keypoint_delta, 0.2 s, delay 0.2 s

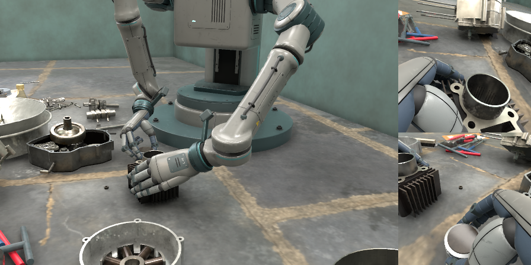R -144 389 945, 41 81 -42, -72 0 -70, 42, tips 15 16 122, 23 71 123, 5 74 122, -8 29 70, -17 30 61. L -95 366 763, -35 65 67, 89 0 46, 93, tips 20 13 121, 22 -104 119, 4 -99 123, -12 -105 119, -28 -102 98. Camera 420, 1 32 95, 100 -2 0

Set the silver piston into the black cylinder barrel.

R502448483492499494514502515t502528492i499485497m500486496r500499495l500500496 L501501499493500497507500504t492483502i499515504m500510501r500506502l500501500
